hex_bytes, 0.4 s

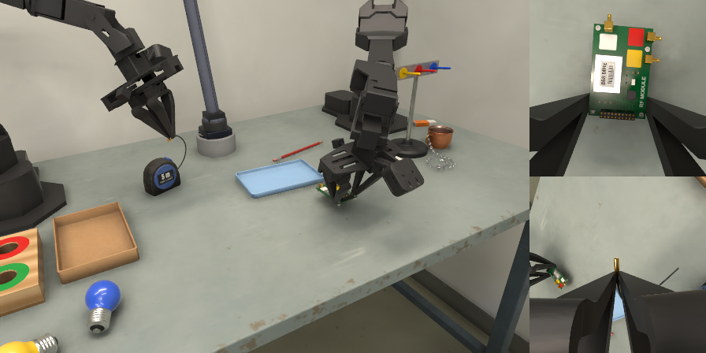R -170 228 635, 44 89 -12, -86 45 22, 2. L 138 363 632, -14 95 26, 85 -2 52, 44. Camera 394, -2 45 89, 100 4 0

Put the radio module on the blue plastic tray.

800800800800800800FFF9F35D66739508975FA7C8
